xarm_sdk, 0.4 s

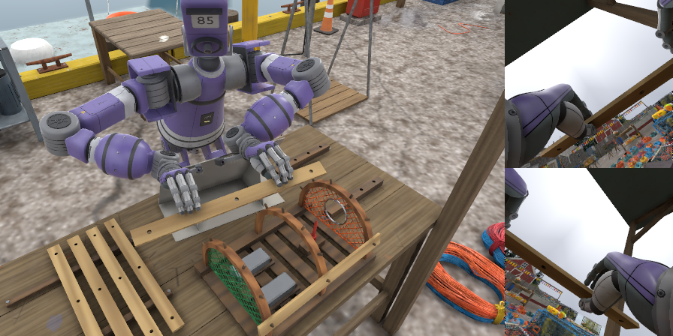R 600 -279 376, 94 -9 -32, 32 -6 95, 26, tips 15 26 124, 21 67 125, 4 68 125, -13 66 122. L 622 -72 386, 93 5 -36, -36 5 -93, 3, tips 15 -36 125, 20 -53 126, 4 -54 125, -13 -54 122. Base. Camera 1137 -460 962, -65 40 -64, 50 86 2
right.set_servo_cartesian([600.2, -279.4, 376.1, 108.8, -1.5, 83.8])
right.set_gripper_position(233)
right.move_thumb(15.3, 26.1, 124.2)
right.move_index(21.1, 67.3, 125.1)
right.move_middle(3.9, 67.5, 125.2)
right.move_ring(-12.8, 66.2, 122.1)
left.set_servo_cartesian([622.2, -72.0, 385.8, -111.1, 3.8, -88.6])
left.set_gripper_position(26)
left.move_thumb(14.6, -35.7, 125.1)
left.move_index(20.4, -53.1, 126.3)
left.move_middle(4.4, -54.3, 125.0)
left.move_ring(-12.7, -53.9, 122.2)
base.move(0.0, 0.0, 0.0)

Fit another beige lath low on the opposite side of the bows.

right.set_servo_cartesian([610.4, -279.9, 373.1, 108.8, -1.5, 83.8])
right.set_gripper_position(121)
right.move_thumb(15.3, 32.0, 124.2)
right.move_index(21.1, 61.9, 125.1)
right.move_middle(3.9, 59.4, 125.1)
right.move_ring(-12.8, 56.7, 121.9)
left.set_servo_cartesian([621.9, -71.9, 386.1, -111.1, 3.6, -88.6])
left.set_gripper_position(0)
left.move_thumb(18.4, -58.6, 116.2)
left.move_index(20.3, -39.8, 120.9)
left.move_middle(3.9, -50.5, 123.1)
left.move_ring(-12.0, -49.3, 120.4)
base.move(0.1, -0.2, 0.0)
